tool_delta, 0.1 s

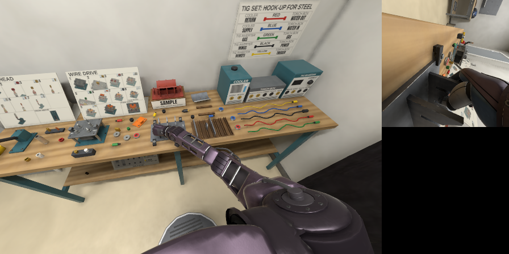R -190 594 486, -18 52 83, -98 -2 -20, 2, tips 12 32 104, 21 46 106, 6 46 105, -8 36 47, -18 35 42. Base. Head -19 50. Camera 638, 0 77 64, 100 0 0

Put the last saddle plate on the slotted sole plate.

R500499500500500500504t500497500i500503500m500503500r500500500l500500500
